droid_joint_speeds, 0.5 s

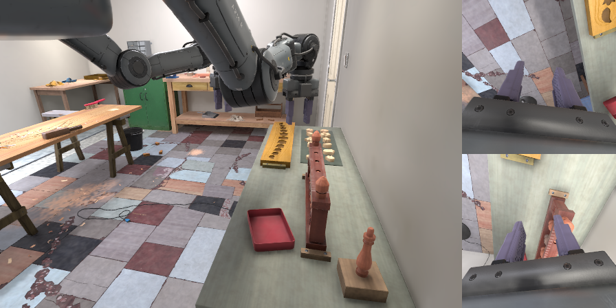R joints 41 -5 -19 61 39 -105 112, 624 -145 898, 0 0 -100, 74 -67 0, 46. L joints 41 -8 8 61 -43 -106 -147, 624 165 900, 0 0 -100, -14 -99 0, 46. Torso joints 771. Base. Camera -126 -511 1123, 70 60 -38, 64 -77 -3

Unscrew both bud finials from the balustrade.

[0.00, 0.00, 0.00, 0.00, 0.00, 0.00, 0.00, 0.52, 0.00, 0.00, 0.00, 0.00, 0.00, 0.00, 0.00, 0.51, 0.000, 0.050, 0.208, -0.623]
